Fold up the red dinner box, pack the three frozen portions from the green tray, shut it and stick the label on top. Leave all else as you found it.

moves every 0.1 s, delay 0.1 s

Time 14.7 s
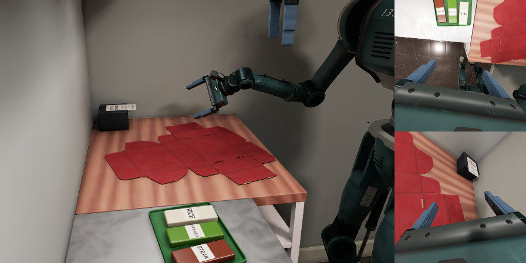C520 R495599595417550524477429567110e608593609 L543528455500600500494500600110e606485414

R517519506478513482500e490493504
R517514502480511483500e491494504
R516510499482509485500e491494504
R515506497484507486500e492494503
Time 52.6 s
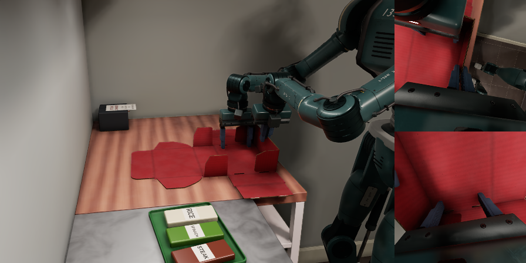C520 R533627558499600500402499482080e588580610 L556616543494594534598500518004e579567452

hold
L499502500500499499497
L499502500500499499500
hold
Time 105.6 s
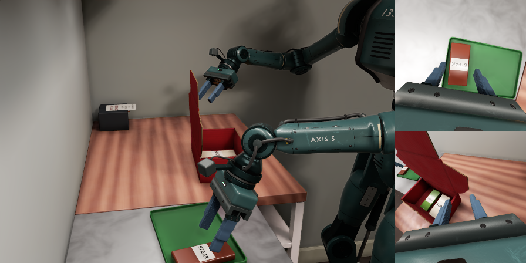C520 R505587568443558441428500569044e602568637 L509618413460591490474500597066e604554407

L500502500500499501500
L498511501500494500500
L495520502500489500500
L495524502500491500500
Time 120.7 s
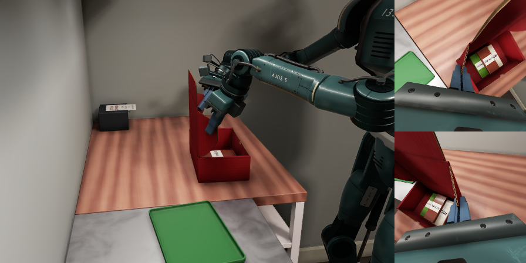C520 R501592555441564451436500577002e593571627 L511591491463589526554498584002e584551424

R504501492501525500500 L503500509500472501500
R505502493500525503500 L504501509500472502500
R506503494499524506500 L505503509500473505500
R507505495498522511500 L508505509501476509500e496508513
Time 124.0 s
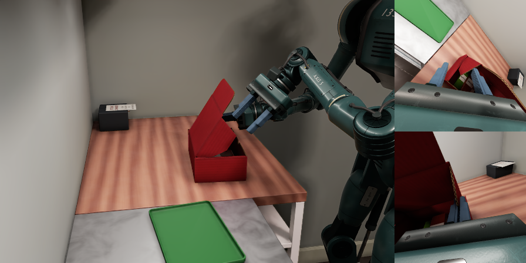C520 R511600550401513494495503600002e616596610 L531585491434575490444461573056e590567429

L482484496518476489500
L478484498516475488500e481491523
L477484500515475488500e477479519
L476483501514475489500e476467512
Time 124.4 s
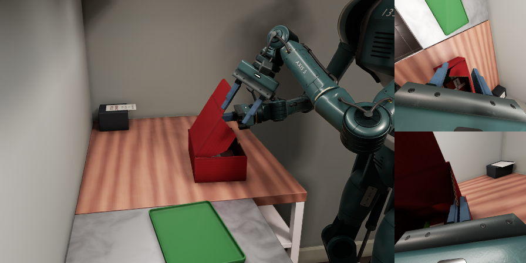C520 R511600550401513494495503600002e617596610 L524578488452587491418458538056e584566436

L475483504514475489500e477463511
L476483511514476489500e479464516
L482487528510484493500e481473527
L488492545505492497500e484483538
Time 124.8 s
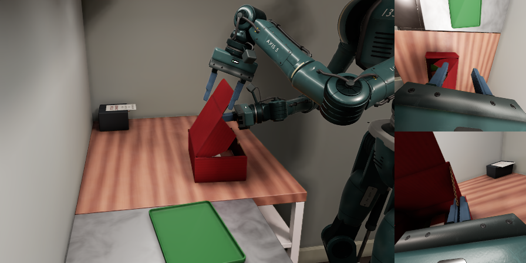C520 R511600550401513494495503600002e617596610 L514571490470595495405470497056e574551442

L493496554e487489544
L496497554e490490544
L501499548
L508502539
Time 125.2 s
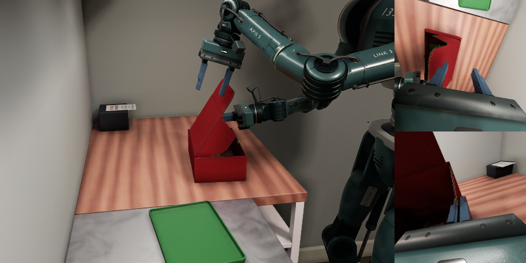C520 R511600550401512494495503600002e617596609 L510569511473596497404473489056e569545459

L515507523
L520512509
L519519502
L515524501
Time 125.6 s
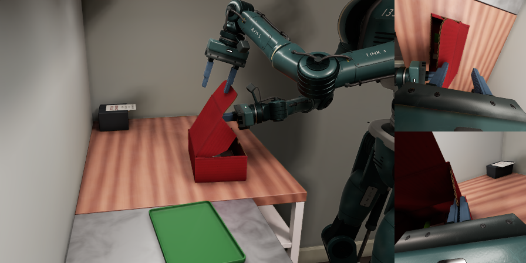C520 R511600550401512494495503600002e617596610 L515571522472596497405472489055e569547466

L509529500
L503532500
L497532499500500499500e505512496
L494531498500500498500e503508498
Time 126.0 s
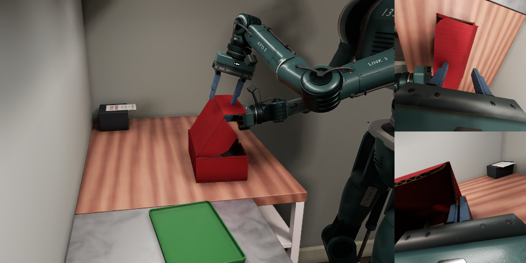C520 R511600550401511494494503600002e617596610 L520581523472596497405472489055e571555464

L494529498500500492500
L495527498501500486500
L496517499502500489500
hold
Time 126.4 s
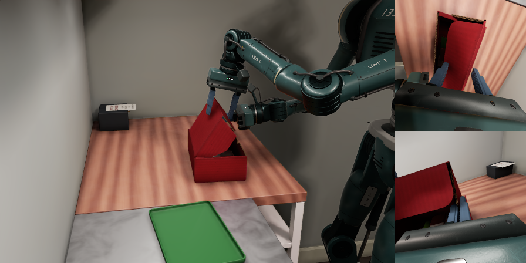C520 R511600551401512495495503600002e617596609 L518591522483599498402483489056e572556466

hold
L496505499500500501490
L492506499500500501490
L492505499500500501490
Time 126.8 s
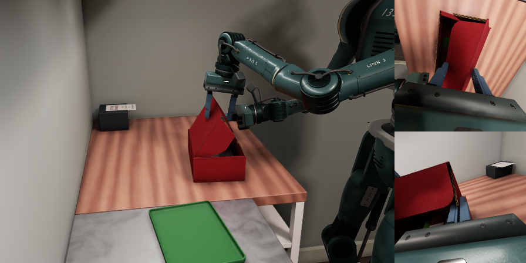C520 R511600551401512495495503600002e617596609 L517592522486599499402486488053e571556467

L494505499
L496504499500500500497
hold
hold
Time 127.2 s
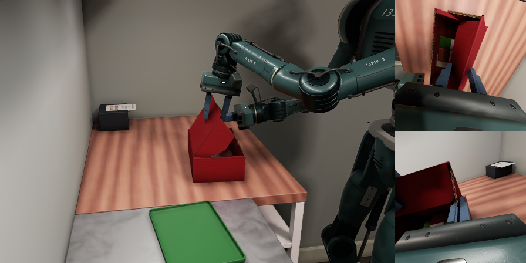C520 R511600551401512495495503600002e616596609 L514593522485599498402484489040e571555468

R500499499499500500530 L499502499
hold
hold
L499502499500500500503
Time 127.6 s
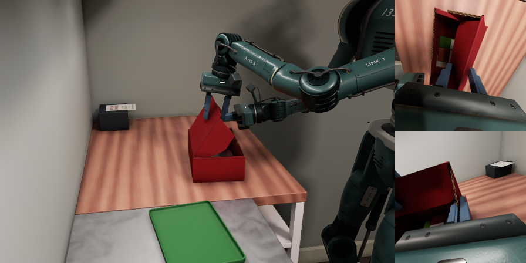C520 R511600551401513496496503600002e616596609 L514593522485599498402485489040e571555468

hold
R501500500
L499502499500500500497
hold
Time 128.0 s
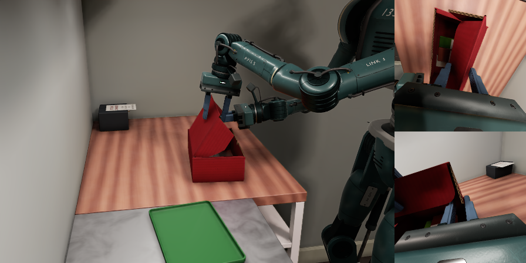C520 R511599550401512495495503600025e616596609 L514593522485599499402484489043e571555468

L500502499500500500496
hold
R503500500501499500500
R518500502501498500500
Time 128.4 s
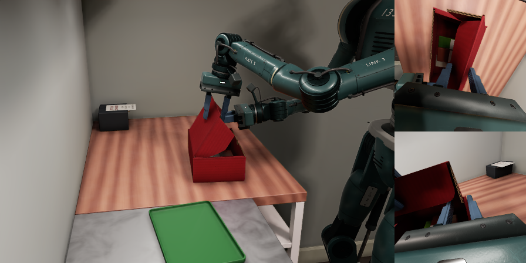C520 R511599550401512495495503600032e617596609 L514593522484599499402484489039e571555468

R535500505502497500500e523497521
R543500508501497500500e529494526
R540498513498499499500e529493525 L500502499500500499503
R522497525490505496500e522493519
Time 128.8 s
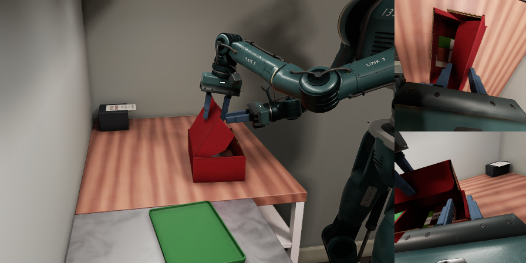C520 R525600553401513491491502600032e625595616 L514593522484599499402484489040e571555468

R502495538482510494500 L500503499500500501500
R489497545476513495500 L503507500499500507497
R485499547475513498500 L506511501498500513500
R483501547475512502500e510498505 L508514501498500516500
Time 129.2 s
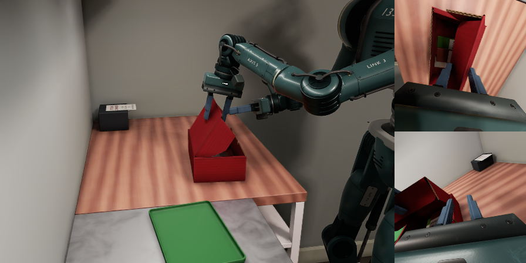C520 R526598569402519500506529595032e632592623 L515594522478597498403477489040e572556467

R481502547474512504500e509499502 L508514500498500516500
R480503547474512505500e507502498 L508515500498500515500
R480503547474512505500e505504494 L508516500498500515500
R480504547474512505500e502505492 L507517500499500514500
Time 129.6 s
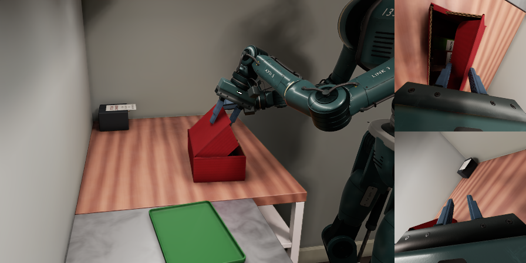C520 R518599589402516511518563575032e636592624 L519598523455589495411455490040e576564460

R480504546475512505500 L506517500499500512500e515522495
R480504546475511505500 L506517500499500509500e517526500
R481504546474511504500 L506517500499500506500e517524502
R481504546474512504500 L503511500500500503500e511514501
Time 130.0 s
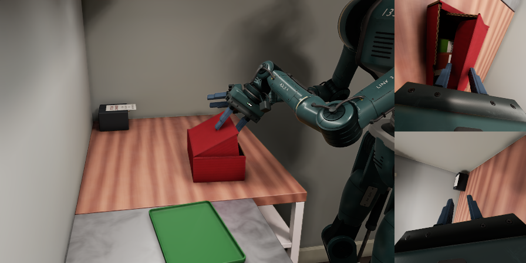C520 R510600609403515521523587543032e635594621 L522604523440580493420440491040e581572458

R481504546474512505500 L501506499500500501500
R481504545475512505500
R482504543476511504500
R489502527485507502500
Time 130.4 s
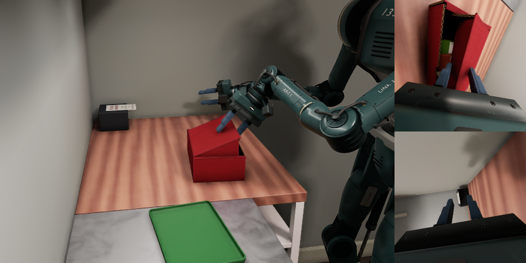C520 R502602626406518530521597508032e629595617 L522606523438579493422438491040e584576458

hold
hold
hold
R500501500
hold
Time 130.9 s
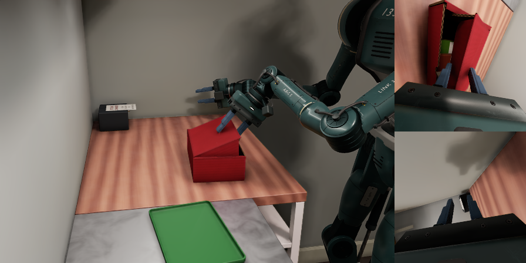C520 R500602633408521533520598494032e626595617 L522606523439579493422438491040e584576458

R500501500500500500500 L501503499500500493516e501502505
L504505499501500483500e501504513
L506506500503500475500
L507506501503500472500
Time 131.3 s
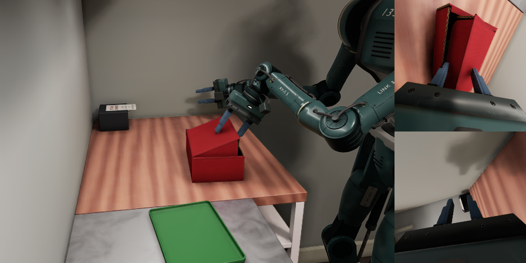C520 R500602633408521533520598494032e626595617 L523607523447585494416447491052e584576461

L507506501503500471497e489486516
L506508501503500472500e488483516
L503510500503500476500e490485516
L502513500503500480500e493489516
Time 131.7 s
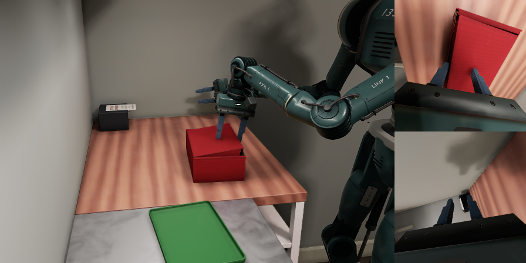C520 R500602633408521533520598494032e626595617 L526609524489599499401489489053e580572468

L500511500502500487500e495492512
L500506500500500494500
hold
L500505499500500500503
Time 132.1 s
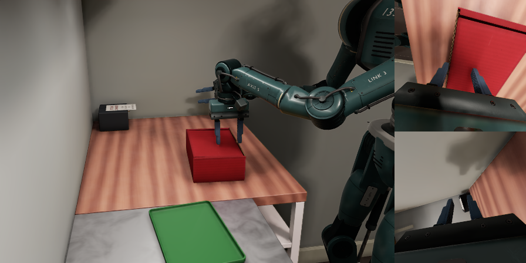C520 R500602633408520533519598494032e626595617 L527611524505600501401505489053e578567473

R499500500
L500505499
hold
hold
L498488497500501503500
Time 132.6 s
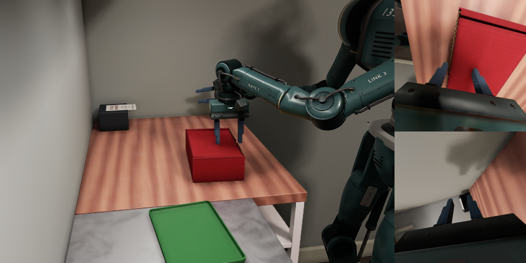C520 R500602633408521533520598494032e626595617 L527612524505600501401505489056e578568473

L493472492500504507500
L481467482500510514500
L471473473500516518500
L465477468500519520500
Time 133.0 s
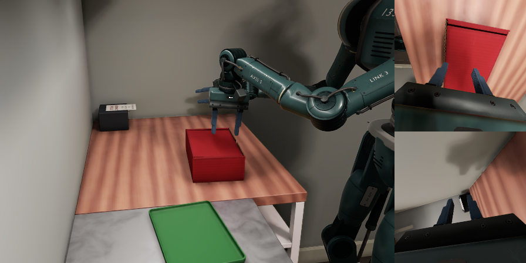C520 R500602633408521533520598494032e626595617 L521602519491600501400491499057e577566468

L466479471501518519500
L479487482500511512500
L493495494500504505500
L499500500
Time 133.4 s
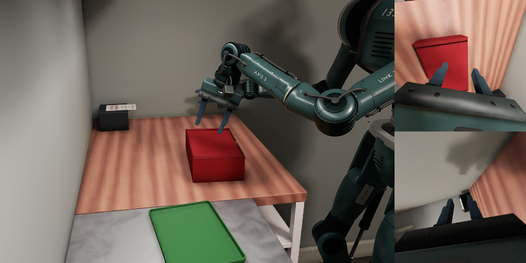C520 R500602633408521533520598494032e626595617 L510595509470595506407470519057e577565455

hold
hold
B501496506
B503489516
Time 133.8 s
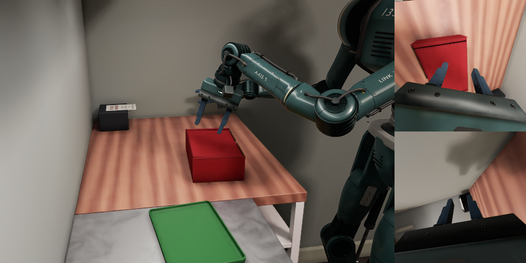C520 R499602633408521533520598494032e626595617 L510595509470595506407469519057e577565455

B505482529
B507475538
B508470546
B509468550
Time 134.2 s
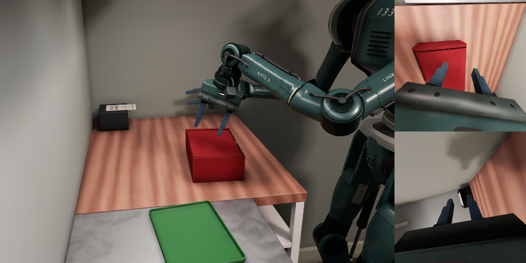C520 R488602626405521524520598496032e617595621 L509595504469595504405469510057e580565456

B509467552
B509468550
B508471546
B507475539
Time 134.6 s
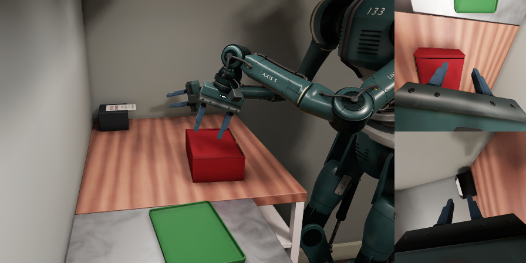C520 R469602614403521510521598498032e598595628 L509595496469595499405469496057e587565459

B505481529
B503489517
hold
hold
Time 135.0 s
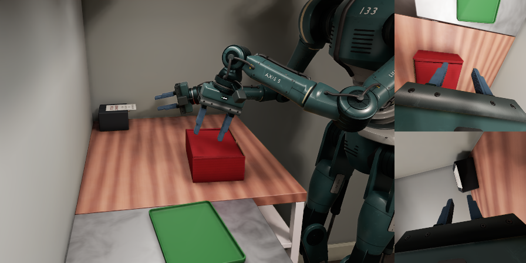C520 R461602607402521502521598500032e586595631 L509595493470595497405469489057e590565462

hold
hold
hold
R487505505
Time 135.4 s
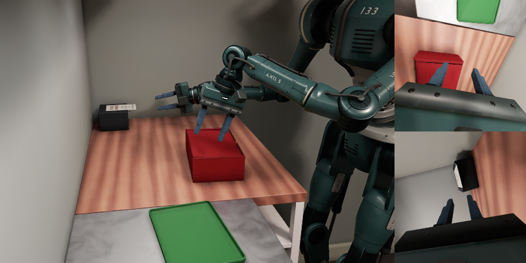C520 R461602607402521503521598500032e587595631 L510595492469595497405469489057e590565462

R474510511500501500500
R467513513
R468513512499501500500
R471509510
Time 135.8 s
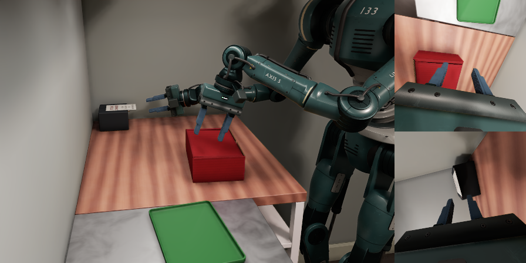C520 R450606611402520503520598500032e580594628 L509595492469595497405469489057e590565462

R475506506500501500500
R477503503
R481501501
R489500501
